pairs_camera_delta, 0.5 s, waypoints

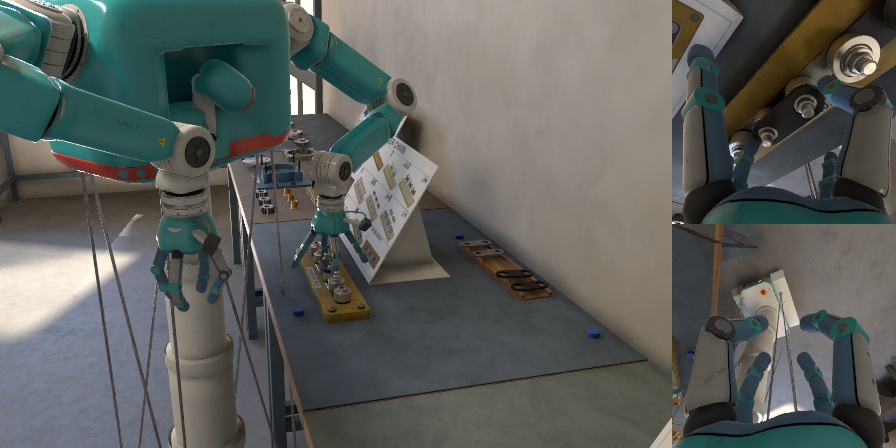R -207 101 892, 0 94 34, -98 -7 19, 44, tips 0 -29 123, 29 0 123, 0 29 123, -29 0 123. L -14 84 1372, -2 94 34, 23 33 -91, 83, tips 0 48 123, 80 0 120, 0 -48 123, -79 0 121. Base. Camera 597, -1 -94 -34

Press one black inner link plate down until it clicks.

R: position x=+0 y=+0 z=+0 thumb thumb_x=+0 thumb_y=+0 thumb_z=+0 index index_x=-1 index_y=+0 index_z=+0 middle middle_x=+0 middle_y=+0 middle_z=+0 ring ring_x=+0 ring_y=+0 ring_z=+0 | L: position x=+0 y=+0 z=+0 grip=+10 thumb thumb_x=+0 thumb_y=+5 thumb_z=+0 index index_x=+11 index_y=+0 index_z=-8 middle middle_x=+0 middle_y=-5 middle_z=+0 ring ring_x=-13 ring_y=+0 ring_z=-10 | base forward=+0 left=+0 turn_left=+0.0
